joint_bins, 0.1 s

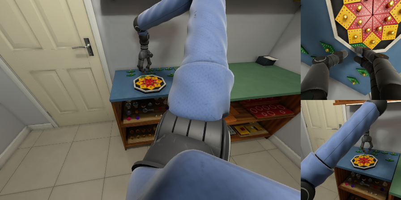R joints -10 124 -18 86 -62 35 22, 545 -895 852, 0 1 -100, 33 95 1, 18, tips 0 -21 177, 15 20 179, -15 19 178. Torso joints 444. Base. Head -64 39. Camera 91 -85 1270, 34 -69 -63, -90 -44 0

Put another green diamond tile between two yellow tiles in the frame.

124 129 123 120 133 134 113 31 128 128 128 128 128 128 128 128 128 128 128 128 128 128 128
